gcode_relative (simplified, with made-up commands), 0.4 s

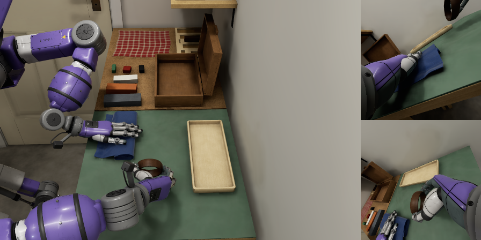R 600 -193 938, -26 89 -38, 92 11 -36, 65, tips 15 10 124, 21 88 125, 4 90 125, -12 84 122. L 471 5 811, 39 3 -92, -91 -15 -39, 29, tips 55 -104 74, 27 -143 97, 4 -152 103, -18 -143 99. Base. Camera 649 -789 1634, 4 75 -66, 100 -4 2

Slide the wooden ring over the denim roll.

T1 G91 G1 X0.0 Y0.0 Z0.0 A0.0 B0.0 C0.0 S50.3
T2 G91 G1 X43.3 Y1.3 Z-2.6 A0.0 B0.0 C0.0 S29.0
T2 M100 (ring) 0.3 -1.3 -0.4
